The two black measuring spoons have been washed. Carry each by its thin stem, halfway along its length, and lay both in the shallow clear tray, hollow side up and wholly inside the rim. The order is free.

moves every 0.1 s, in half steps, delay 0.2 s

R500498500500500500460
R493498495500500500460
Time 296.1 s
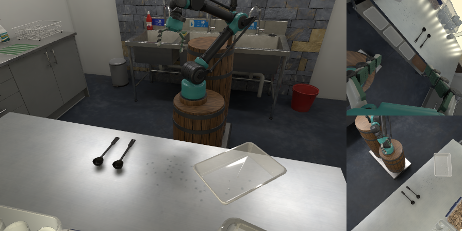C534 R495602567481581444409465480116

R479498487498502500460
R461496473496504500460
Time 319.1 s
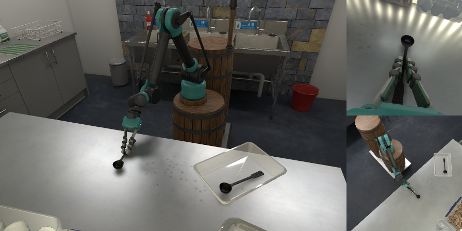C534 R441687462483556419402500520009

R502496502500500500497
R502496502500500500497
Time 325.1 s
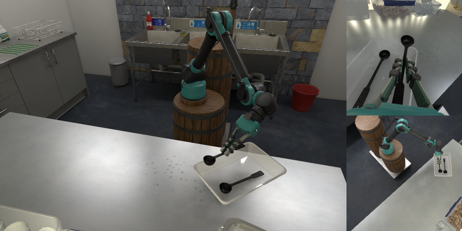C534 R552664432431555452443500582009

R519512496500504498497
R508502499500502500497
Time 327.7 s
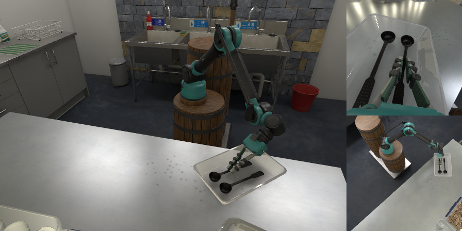C534 R560686430428556460452500588009

R500496502500500500497
R500496502500500500497
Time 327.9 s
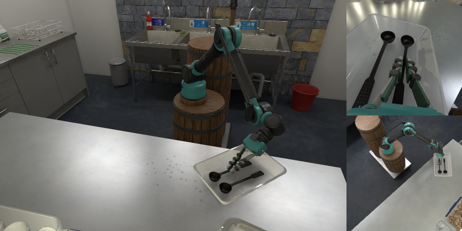C534 R560686430427556460452500588009

R498496502500500500497
R496494502500500500497
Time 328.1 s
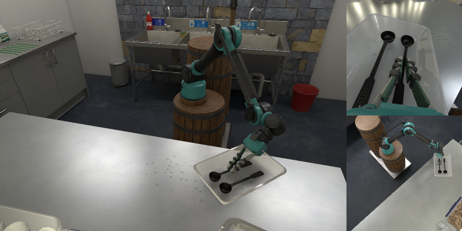C534 R560686430427556460452500588009

hold
R498496502500500500497
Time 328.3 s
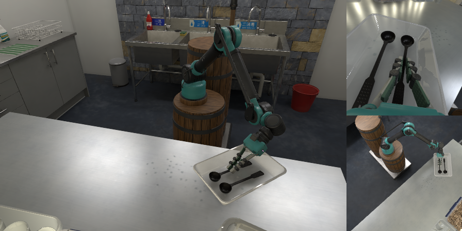C534 R560686430427556460452500588009

R500496502500500500497
R500496502500500500497
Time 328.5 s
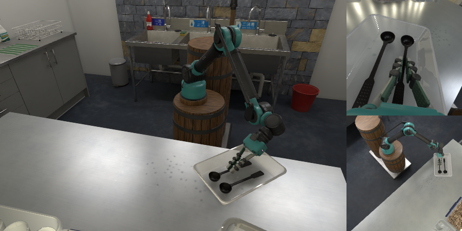C534 R559686430427556460452500588009

R500496502500500500527
hold
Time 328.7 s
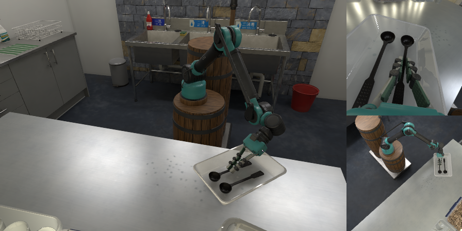C534 R559686430427556460452500588009

hold
hold
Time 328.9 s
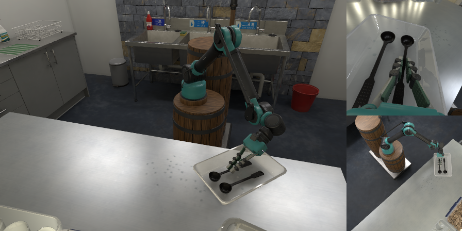C534 R560686430427556460452499588009

hold
hold
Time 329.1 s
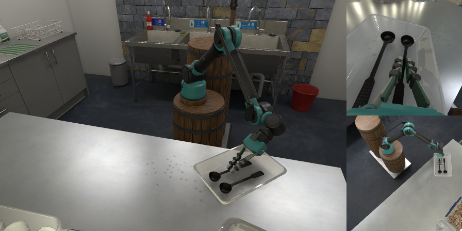C534 R560686430427556460452499588009

hold
hold
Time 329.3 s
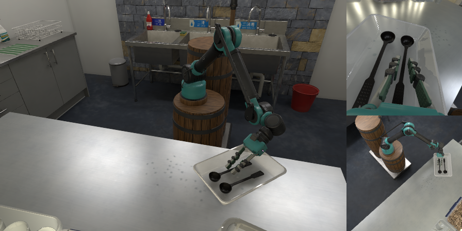C534 R560686430427556460452499588030

hold
hold
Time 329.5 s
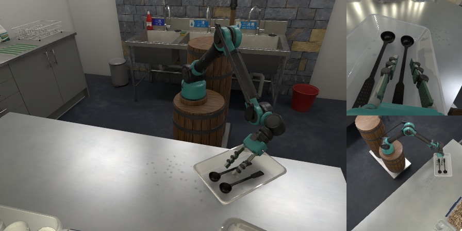C534 R560686430427556460452499588036

R500482502
R502464504
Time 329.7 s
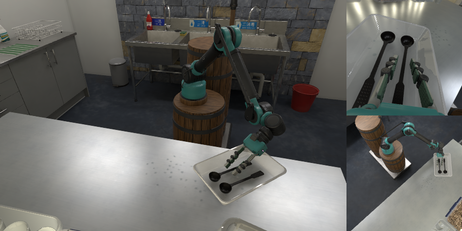C534 R560686430427556460452499588036

R507444507
R513428510
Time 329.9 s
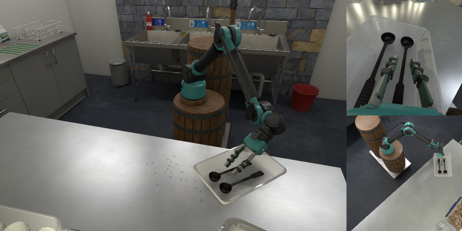C534 R560684430427556461452499588036

R522416517
R530412520
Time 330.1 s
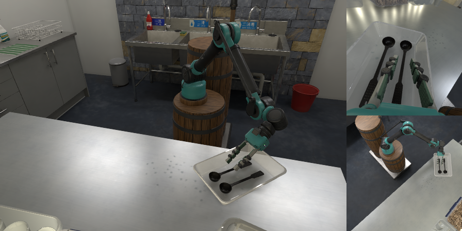C534 R561677430427556461452499588036

R534420522
R534434522
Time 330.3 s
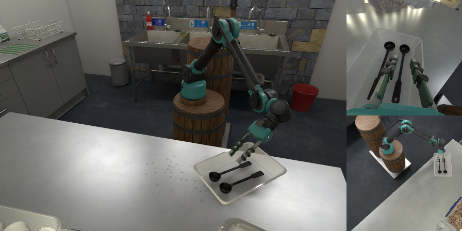C534 R564668432428557461452499588036

R526452517
R519470512
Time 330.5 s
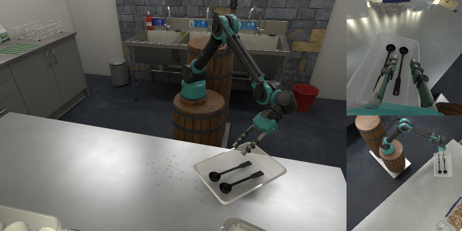C534 R568660434428557461452499588036

R509484507
hold
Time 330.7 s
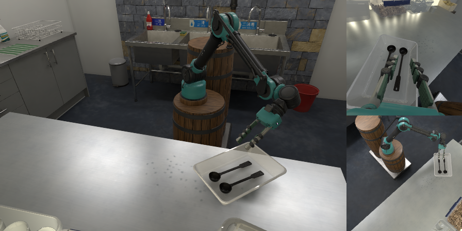C534 R571656436428557461452499588036

hold
hold
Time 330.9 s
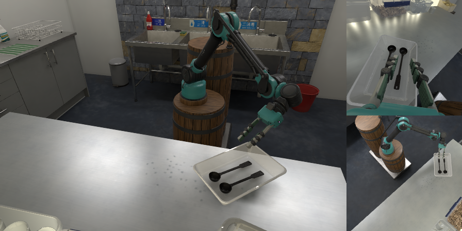C534 R572655436427556460452499588036

hold
hold
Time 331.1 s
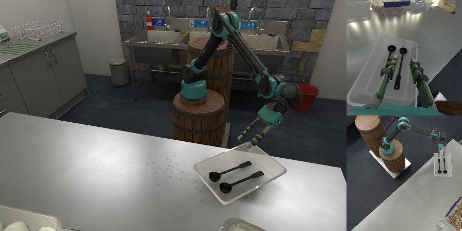C534 R572655436427556460452499588036

hold
R496496502
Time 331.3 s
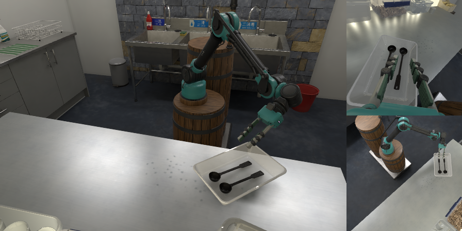C534 R572655436427556460452499588036

hold
hold
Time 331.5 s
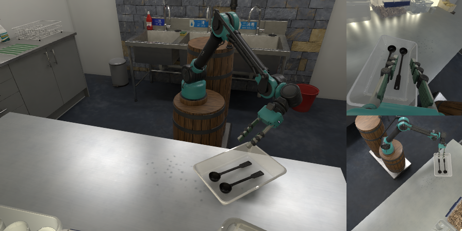C534 R572655436427556460452499588036

hold
hold
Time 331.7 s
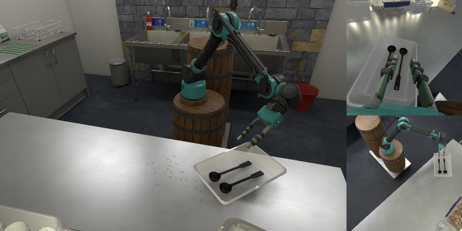C534 R571655436427556460452499588036

hold
hold
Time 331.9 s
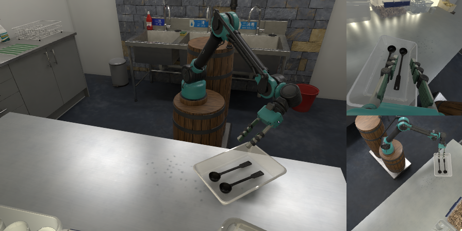C534 R571655436427556460452499588036

hold
hold
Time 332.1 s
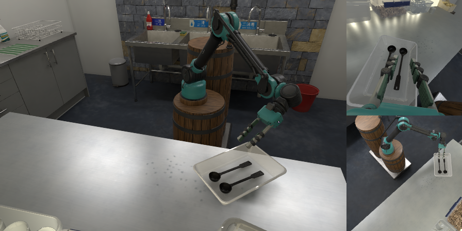C534 R571655436427556460452499588036

hold
hold
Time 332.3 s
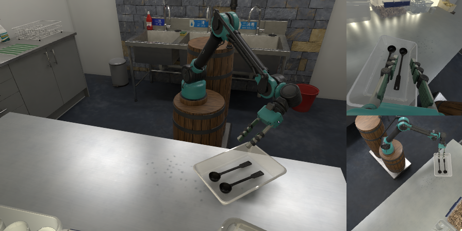C534 R571655436427556460452499588036

hold
hold
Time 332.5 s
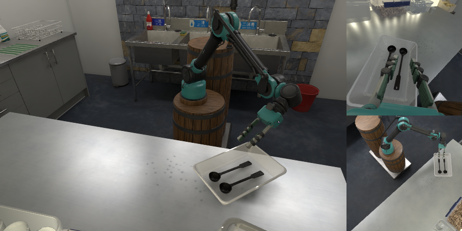C534 R571655436427556460452499588036

hold
hold
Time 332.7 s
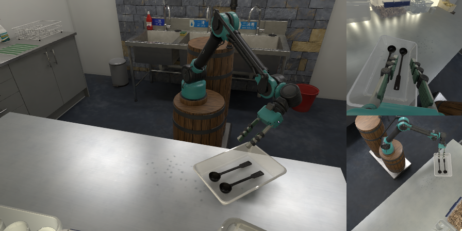C534 R571655436427556460452499588036

hold
hold
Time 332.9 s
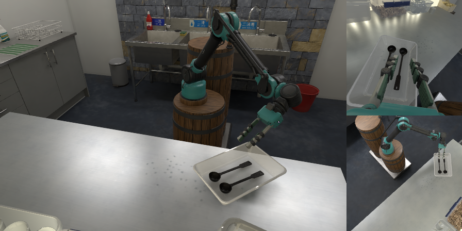C534 R571655436427556460452499588036

done
